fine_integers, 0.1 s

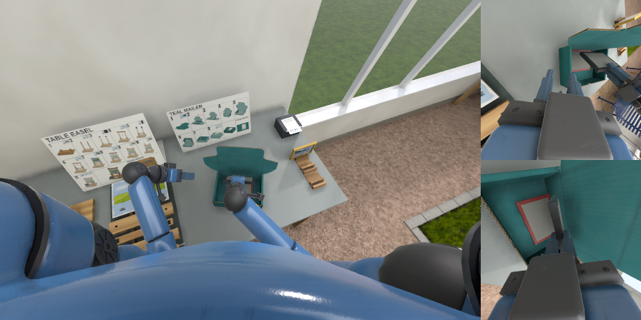R 416 32 149, 61 0 -79, 79 -1 61, 11. L 416 249 179, 36 -50 -79, -22 -86 45, 30. Base. Camera 97 4 887, 50 3 -86, 7 -100 0
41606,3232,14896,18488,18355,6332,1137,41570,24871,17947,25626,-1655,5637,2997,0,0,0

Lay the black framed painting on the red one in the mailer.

41686,3241,13743,18279,18134,6636,0,41571,24892,17939,25623,-1654,5638,2997,0,7,0
